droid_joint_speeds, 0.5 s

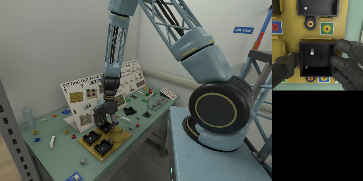R joints 33 41 1 128 27 11 -31, 493 -235 41, 7 8 -99, 89 -46 2, 51, tips 0 -41 176, 30 38 178, 0 33 178, -30 39 178. Torso joints 634. Base. Camera 250 362 584, 12 -89 -43, -98 -17 8

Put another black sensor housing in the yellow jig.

[0.00, 0.00, 0.00, 0.00, 0.00, 0.00, 0.00, 0.62, 0.000, -0.049, 0.010, 0.000, 0.033, 0.005, 0.000, 0.028, 0.004, 0.000, 0.033, 0.004, 0.000, 0.000, 0.000, 0.000]
